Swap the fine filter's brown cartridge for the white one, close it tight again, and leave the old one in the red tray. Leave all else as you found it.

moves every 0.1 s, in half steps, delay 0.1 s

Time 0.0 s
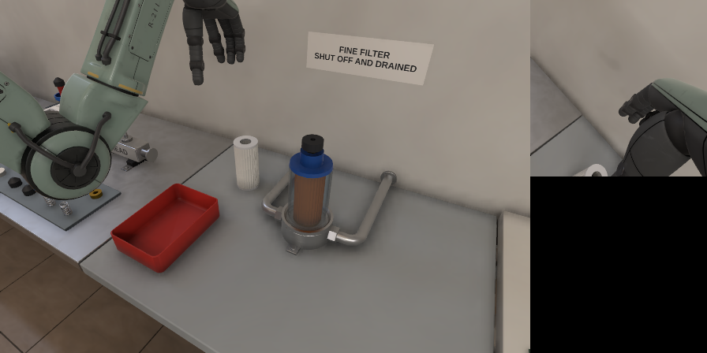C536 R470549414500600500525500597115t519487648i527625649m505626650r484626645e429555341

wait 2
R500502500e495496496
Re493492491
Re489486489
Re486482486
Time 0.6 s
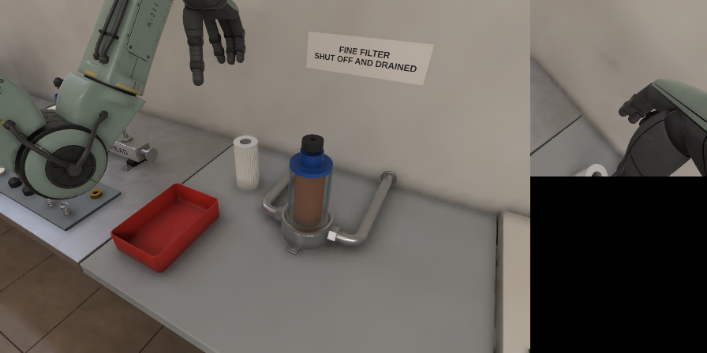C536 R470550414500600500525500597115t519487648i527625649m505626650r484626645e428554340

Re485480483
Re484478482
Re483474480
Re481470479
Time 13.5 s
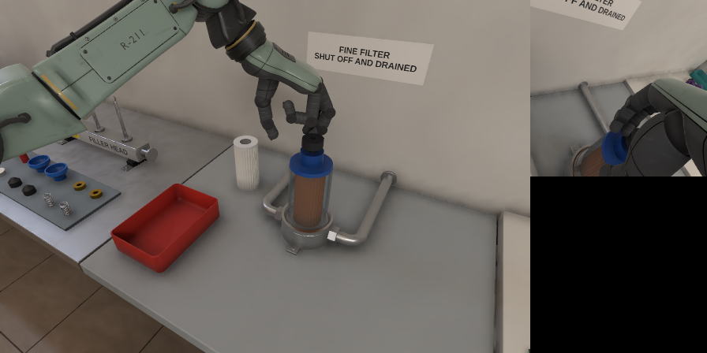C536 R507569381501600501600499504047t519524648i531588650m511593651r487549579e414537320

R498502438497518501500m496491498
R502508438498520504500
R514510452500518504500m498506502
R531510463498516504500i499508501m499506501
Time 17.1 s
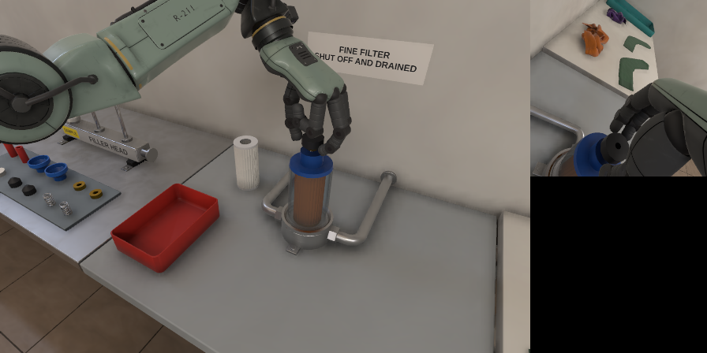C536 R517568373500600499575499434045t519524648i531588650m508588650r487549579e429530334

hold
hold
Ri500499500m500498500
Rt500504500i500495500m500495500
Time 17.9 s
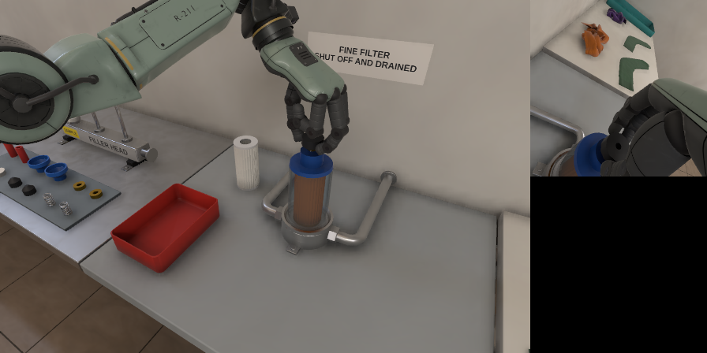C536 R517568373500600499575499434032t519530648i531581650m508581650r487549579e429530334

Rt501512497i498495498m500493497r500500498
Rt503525492i498488496m499487494r500500496
R500500500500498500500t503533488i498484495m499483493
R500494500500488500500t503531489r500500496
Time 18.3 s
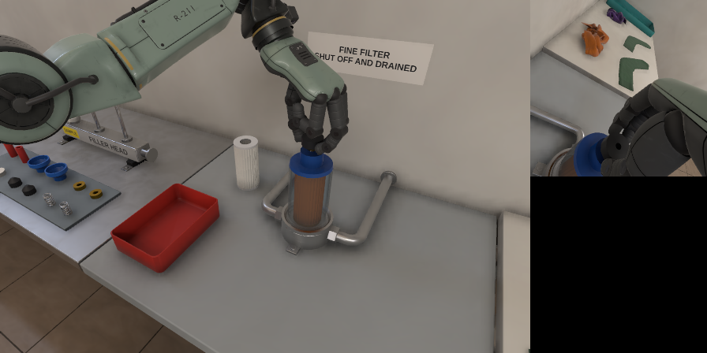C536 R517568373500600499575499434030t520532648i530580649m508580650r487549577e429530334

R498490499500474500500t503532489i498483495m499483493r500500497
R498494499502454501500t503531489r500500497
R501498498503438499500r500501497
R499500497501430498500
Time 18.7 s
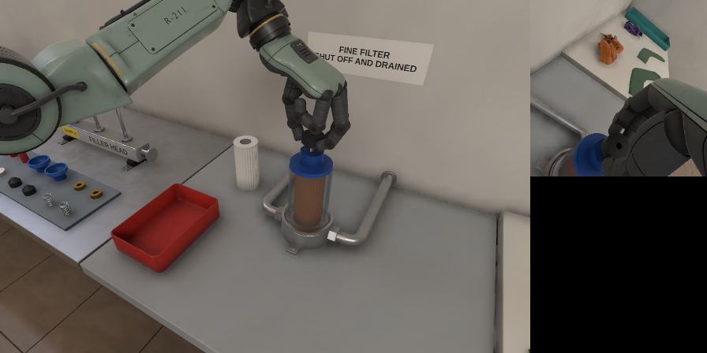C536 R517567373500600500587500451028t519533648i531580649m507580649r487549573e426532330

R498500499501430498500m500483494r500501497
R500498500500432500500
R500498500500434500500r500501497
R500500500503436499500
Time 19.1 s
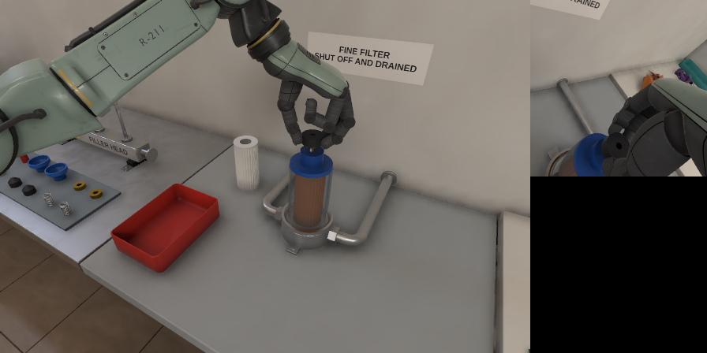C536 R517567373500600499600500502028t519533648i531580649m507580650r487550570e420536321

R500500500503436499500
R501500498502436501500
R501500498500438500500
R500500500500438500500
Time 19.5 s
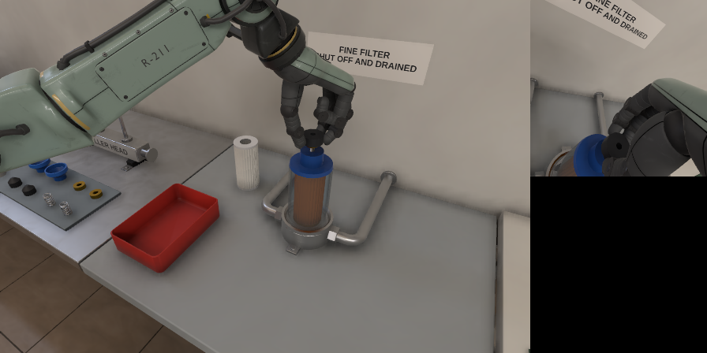C536 R517567373500600500587500550028t519533648i531579649m507580650r487551568e420536317

R500500500500436500500
R500500500502434501500
R500498500502432501500
R500498500499430502500
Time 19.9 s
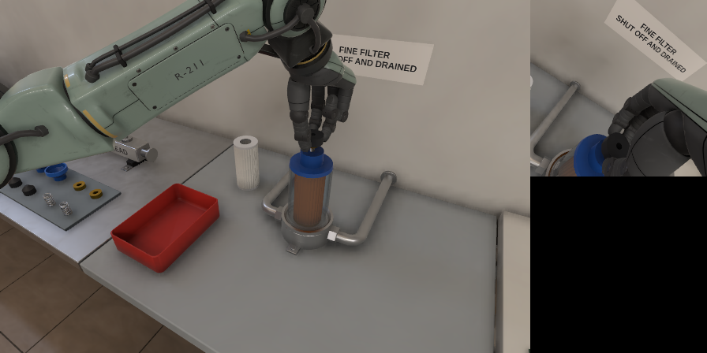C536 R517567373501600501552499585028t519533648i531579649m507580650r487551568e427534316

R502500501499430502500
R502500501500432500500
R500498500500432500500
R500498500500432500500
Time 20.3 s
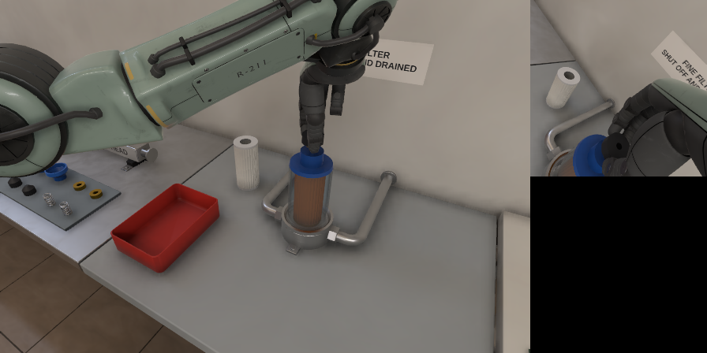C536 R517567373500600501501499600028t519532648i531579649m507579650r487551568e441529319

R500500500499430502500
R500500500499430502500
R499498502500432500500
R499498502500448500500
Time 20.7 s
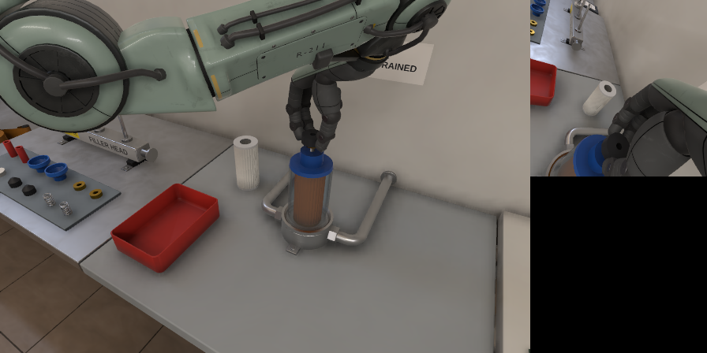C536 R517567373500600501449499586028t518532648i531579649m507579650r487551568e456519324

R499498502500476500500
hold
hold
hold
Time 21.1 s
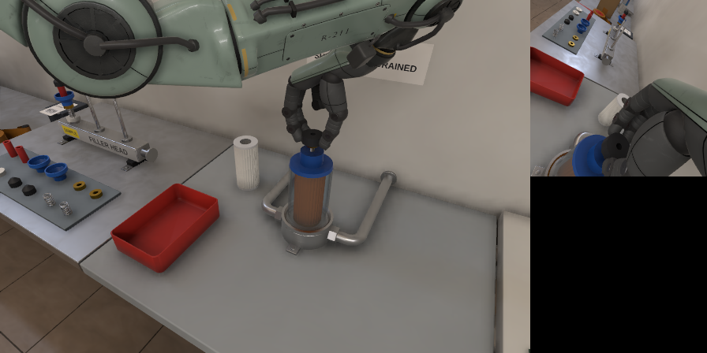C536 R517567373499600501430499571028t518532648i531579649m507579650r487551568e462514327

R500490500498514499500
R500482500500526500500
R498478499500532500500
R496478494500536500500
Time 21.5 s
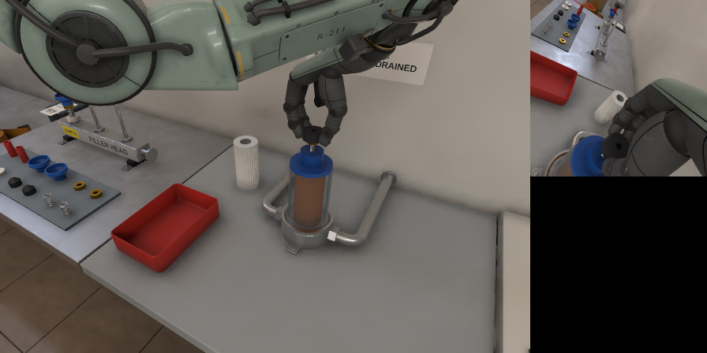C536 R518565373500600501437499578028t518532648i531579649m507579650r487551568e460516326

R497486481500536500500
R497496466500534500500
R496504453500534500500
R494508441500534500500
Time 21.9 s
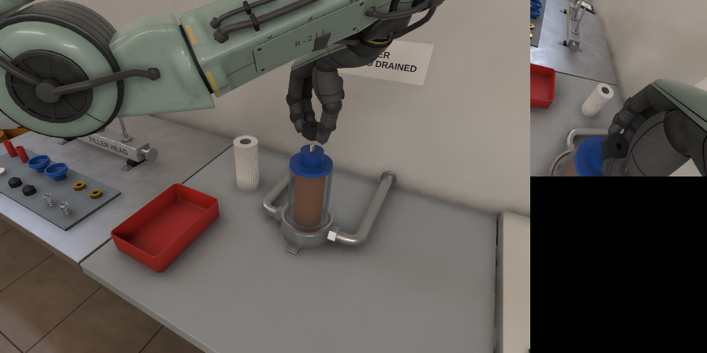C536 R517562369500600500461500592028t518532648i531579649m507579650r487551568e453522321

R494510437500534500500
R493512439500534500500
R492514440500536500500
R494516443500536500500
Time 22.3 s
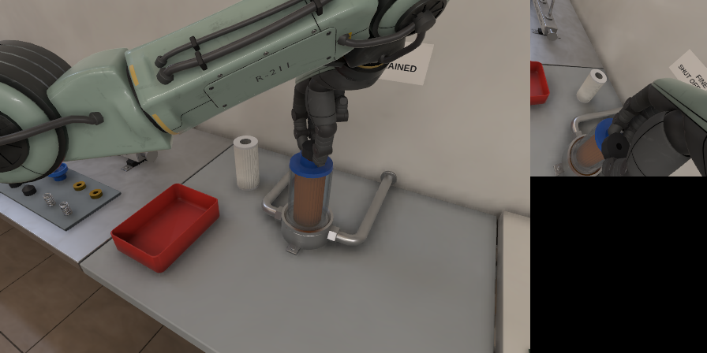C536 R516564355500600501487499599028t518532648i531579649m507579650r487551568e443529313

R496520448500534500500
R496524453499534502500
R495530459497534501500
R496538464498534499500
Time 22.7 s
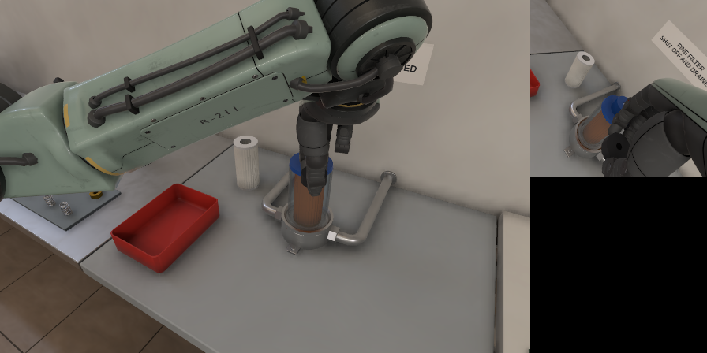C536 R515568344500600501514499599028t518532648i531579649m507579650r487551568e433533308

R495554465499530497500
R495572470500528500500
R499588478500528500500
R498598488498528499500
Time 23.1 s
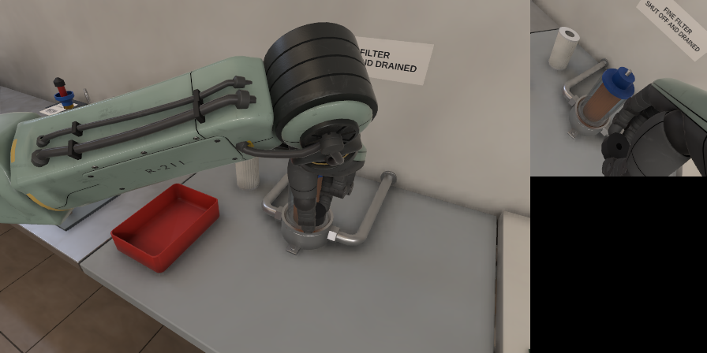C536 R514581336499600501538499593028t518532648i531579649m507579650r487551568e422536306

R499602497499526497500
R500602500499526497500
R497594501499524497500
R499582502499520497500
